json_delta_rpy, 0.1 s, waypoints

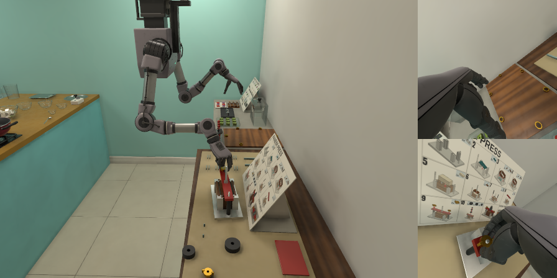R 387 -430 136, 0 1 -100, 72 -69 0, 22, tips 12 27 124, 22 63 125, 5 65 125, -12 42 56, -28 40 51. L 449 281 335, 0 0 -100, -100 0 0, 96, tips 15 12 123, 26 -105 124, 5 -106 125, -16 -106 122, -40 -102 103. Base. Camera 364 -1521 788, -4 91 -41, 100 5 0

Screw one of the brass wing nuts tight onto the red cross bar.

{"right": {"position": {"x": -0.1, "y": -0.9, "z": 0.2}, "rotation": {"roll": -0.5, "pitch": 0.2, "yaw": -15.2}, "grip": 0.07, "thumb": {"thumb_x": 7.1, "thumb_y": 20.9, "thumb_z": -5.9}, "index": {"index_x": -0.9, "index_y": -8.0, "index_z": -2.5}, "middle": {"middle_x": 0.0, "middle_y": -9.3, "middle_z": -3.3}, "ring": {"ring_x": 0.0, "ring_y": 0.8, "ring_z": 0.3}, "little": {"little_x": 0.5, "little_y": -1.1, "little_z": 1.2}}, "left": {"position": {"x": 0.1, "y": -0.7, "z": -0.5}, "rotation": {"roll": -0.1, "pitch": 0.0, "yaw": 0.0}, "thumb": {"thumb_x": -0.1, "thumb_y": 0.0, "thumb_z": 0.0}}}
